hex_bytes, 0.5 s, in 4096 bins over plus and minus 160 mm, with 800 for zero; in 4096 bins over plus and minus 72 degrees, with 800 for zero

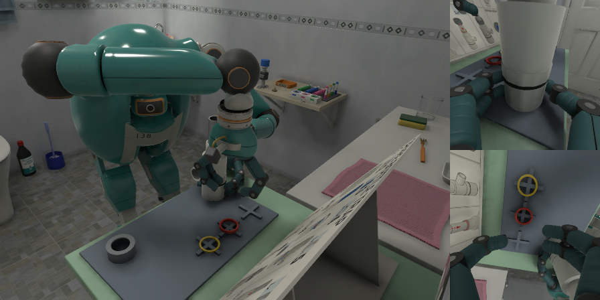R 25 349 485, 0 100 2, -90 -1 44, 43, tips 0 -31 129, 12 30 131, -12 30 131. L -7 422 611, -33 20 -92, -94 -1 33, 50, tips 0 34 145, 12 -33 146, -12 -34 146. Camera 1254, 2 47 88, 100 -4 0

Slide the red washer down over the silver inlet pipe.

8347D9B32800800800A6D800800800800800800800800800800800800800800800B7D800800800800800800800800800
